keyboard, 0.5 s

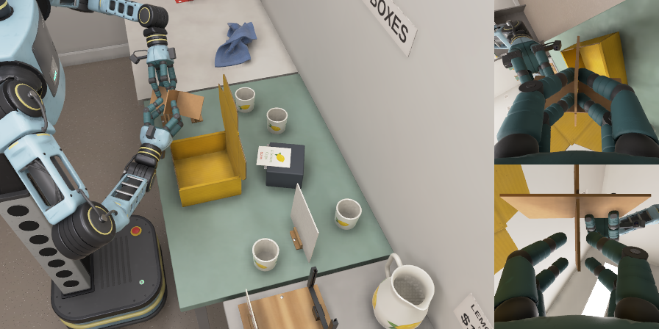R -224 862 911, 26 -25 93, -96 0 27, 22, tips 19 -19 130, 19 19 131, -19 19 131, -19 -19 131. L -244 879 990, 15 67 -73, 20 70 68, 0, tips 19 6 130, 19 -6 131, -19 -7 131, -19 6 131. Base. Camera 1107, 0 78 63, 100 0 0

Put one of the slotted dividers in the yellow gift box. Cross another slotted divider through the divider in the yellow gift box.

R> d19 f9 s67 i1 e8 z2
